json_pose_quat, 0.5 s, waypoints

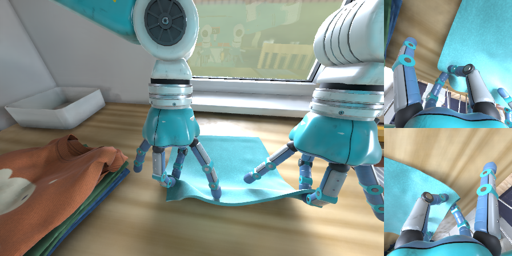R 277 -175 65, -27 3 -96, -89 38 27, 0, tips 0 -7 120, 82 0 119, 0 4 119, -83 0 119. L 309 33 62, -28 3 -96, 89 -37 -27, 1, tips 0 8 121, 75 0 122, 0 -6 120, -75 0 122. Base. Head 0 35. Camera 165 0 269, 82 0 -58, 0 -100 0
{"right": {"position": [0.277, -0.175, 0.065], "rotation": [0.107, 0.549, -0.824, -0.090], "gripper": 0.000, "thumb": [0.000, -0.007, 0.120], "index": [0.082, 0.000, 0.119], "middle": [0.000, 0.004, 0.119], "ring": [-0.083, 0.000, 0.119]}, "left": {"position": [0.309, 0.033, 0.062], "rotation": [0.090, -0.820, -0.554, 0.109], "gripper": 0.001, "thumb": [0.000, 0.008, 0.121], "index": [0.075, 0.000, 0.122], "middle": [0.000, -0.006, 0.120], "ring": [-0.075, 0.000, 0.122]}, "base": [0.000, 0.000, 0.000], "head": [0.002, 0.612]}

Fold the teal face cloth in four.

{"right": {"position": [0.266, -0.173, 0.059], "rotation": [0.106, 0.550, -0.823, -0.096], "thumb": [0.000, 0.005, 0.112], "index": [0.085, 0.000, 0.118], "middle": [0.000, -0.014, 0.106], "ring": [-0.084, 0.000, 0.118]}, "left": {"position": [0.297, 0.035, 0.055], "rotation": [0.095, -0.822, -0.551, 0.110], "gripper": 0.000, "thumb": [0.000, -0.004, 0.113], "index": [0.076, 0.000, 0.122], "middle": [0.000, 0.010, 0.109], "ring": [-0.076, 0.000, 0.122]}, "head": [0.002, 0.614]}
